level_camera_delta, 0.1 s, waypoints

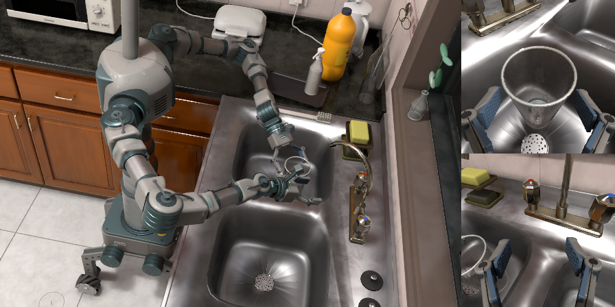R 362 1225 1013, 87 39 29, 31 0 -95, 76. L 329 1306 1182, 44 48 -76, -87 3 -48, 96. Base. Camera 1325, 6 73 69, 100 -8 0

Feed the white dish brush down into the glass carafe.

R485505510500500500510 L480470550500500501500 B500500500
